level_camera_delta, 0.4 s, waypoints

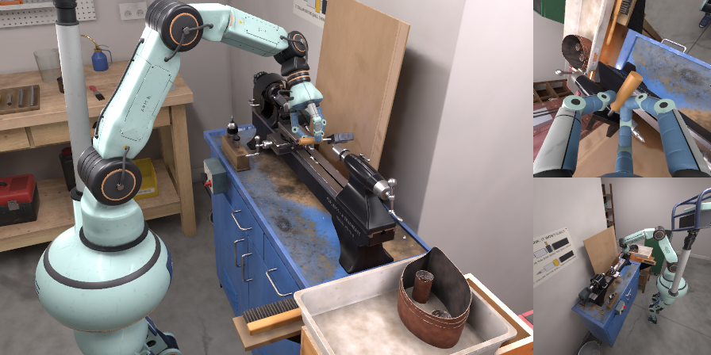R 131 588 1159, 27 80 -53, -18 59 79, 10, tips 0 -18 145, 6 9 141, -4 9 141. Base. Camera 1755, 0 52 85, 100 0 0

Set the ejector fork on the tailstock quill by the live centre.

R534463502452452532509t500530481i477481478m522480477 B500500500
